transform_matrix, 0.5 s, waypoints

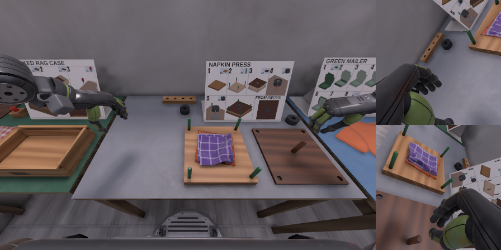R 375 -454 175, 1 0 -100, 35 94 1, 7, tips 15 36 124, 23 57 125, 6 58 125, -10 40 66, -22 39 59. L 380 241 204, 1 0 -100, -87 50 -1, 60, tips 15 -10 124, 21 -84 126, 4 -84 126, -13 -85 122, -27 -87 109. Base. Head 0 48. Camera 99 -1 503, 67 0 -74, 0 -100 0
right matrix: -0.935 0.354 0.006 0.375 0.354 0.935 0.003 -0.454 -0.004 0.005 -1.000 0.175; gripper: 0.007; thumb: 0.015 0.036 0.124; index: 0.023 0.057 0.125; middle: 0.006 0.058 0.125; ring: -0.010 0.040 0.066; little: -0.022 0.039 0.059
left matrix: -0.499 -0.866 0.006 0.380 -0.866 0.499 -0.002 0.241 -0.001 -0.006 -1.000 0.204; gripper: 0.060; thumb: 0.015 -0.010 0.124; index: 0.021 -0.084 0.126; middle: 0.004 -0.084 0.126; ring: -0.013 -0.085 0.122; little: -0.027 -0.087 0.109
base: 0.000 0.000 0.000
head: 0.002 0.836

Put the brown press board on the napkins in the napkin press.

right matrix: -0.935 0.354 0.007 0.385 0.354 0.935 0.003 -0.467 -0.005 0.005 -1.000 0.118; gripper: 0.036; thumb: 0.015 0.022 0.124; index: 0.023 0.072 0.125; middle: 0.006 0.072 0.125; little: -0.021 0.040 0.059
left matrix: -0.499 -0.866 0.007 0.380 -0.866 0.499 -0.002 0.241 -0.002 -0.007 -1.000 0.204
